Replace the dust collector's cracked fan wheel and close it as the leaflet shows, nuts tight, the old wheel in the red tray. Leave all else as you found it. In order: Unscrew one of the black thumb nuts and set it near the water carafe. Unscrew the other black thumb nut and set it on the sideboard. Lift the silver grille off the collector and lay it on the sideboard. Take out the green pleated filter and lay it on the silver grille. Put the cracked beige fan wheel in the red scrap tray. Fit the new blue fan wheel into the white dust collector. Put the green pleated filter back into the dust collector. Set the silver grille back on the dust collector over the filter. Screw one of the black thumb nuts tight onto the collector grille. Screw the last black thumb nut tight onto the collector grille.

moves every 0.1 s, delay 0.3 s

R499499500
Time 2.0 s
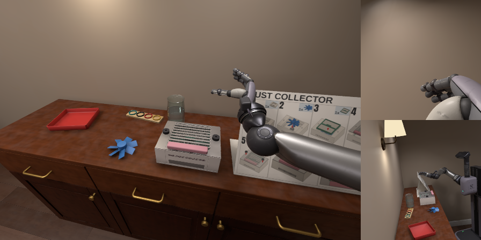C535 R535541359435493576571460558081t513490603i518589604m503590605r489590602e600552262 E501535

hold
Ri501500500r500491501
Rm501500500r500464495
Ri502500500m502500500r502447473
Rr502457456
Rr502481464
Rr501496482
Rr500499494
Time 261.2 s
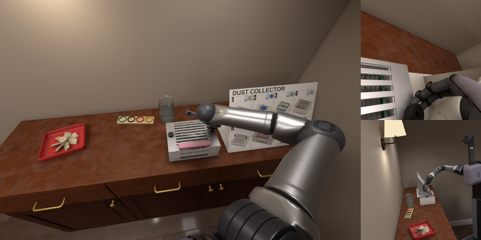C546 R539634366499600500583501556019t513523604i521553605m506555605r491534550e578567310 E467546

R498499499501571500500
R498499499500571500500
R498499499500571500500t502516495r500501499
R498500499500571500500
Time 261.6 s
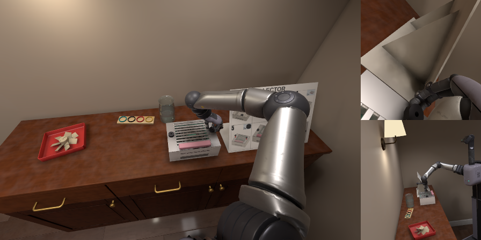C546 R539634366500600500599500483019t512523604i521553605m506555605r491535548e564561318 E467546

R498500499500569500500
R498499499500549500500
R498499500500526500500
hold
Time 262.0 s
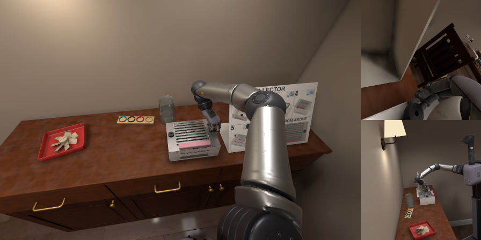C546 R538634365500600500542500409018t513523604i521553605m506555606r491536547e554566323 E467546

hold
Ri498491497m499490496
Rt500512497i498493498m499492497
Rt500505499i499497499m500497499
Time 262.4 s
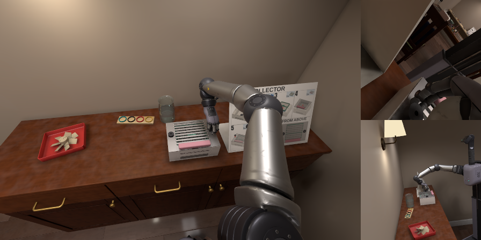C546 R538634366500600499520499402019t514523604i521554606m506555606r491536547e554567323 E467546

R498499499501497500500t500499500i500501500m500501500
R498499500501494500500t500498500i500502500m500502500
R499499499501488501500t500497500i500503500m500503500
R499499499500471501500t499496500i500503500m500504500
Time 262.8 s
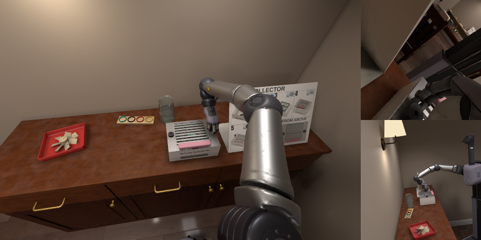C546 R538634366500600499520499402020t514523604i521555606m506556606r491536547e554567323 E467546

R499499499500451500500t499495500i499507499m500506499r500499503
R500499499500437500500m500504499r500498505
R500499499500431500500i499504500m499502500r500498506
R500499499500430500500i500501500r500499505
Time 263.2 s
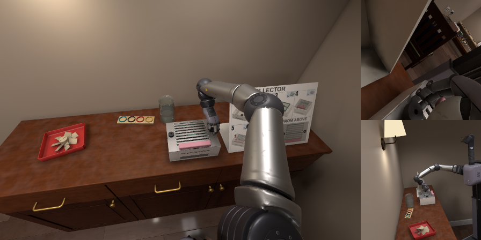C546 R538634365500600500540500408027t514519604i521558606m506560606r491536547e555566323 E467546

R500499499500430500500i500499500
R499499499500431500500r500500502e538500480
R499499498500431500500
R499499499500431500500
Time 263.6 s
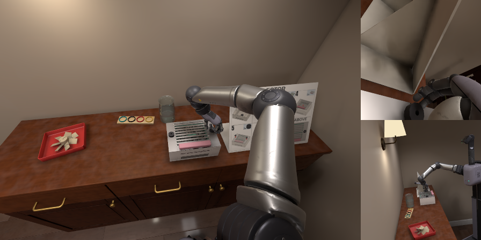C546 R538634366500600500598500478034t513516604i520563605m505563606r491534554e561561319 E467546

R499499499500430500500
R499500499501431500500
R497500498501432501500e547589445
R497500499501432500500
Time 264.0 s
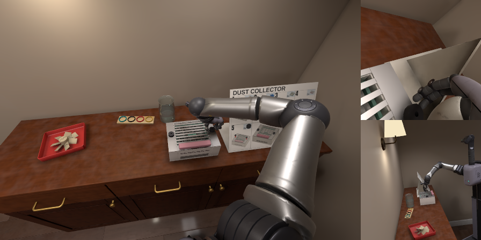C546 R539633366500600499587501549034t513516604i520563605m505563606r491534555e573563313 E467546

R501499500501433499500
R503499500502450499500
R502499500502473500500
R500499500501491500500
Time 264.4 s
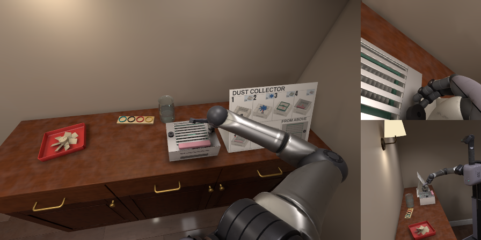C546 R537634365499600499522502597034t513516604i520563605m505563606r491534555e590589296 E467546

hold
hold
Rt499502500i500498500m500497499
R500500499t499505500i500496500m500494499
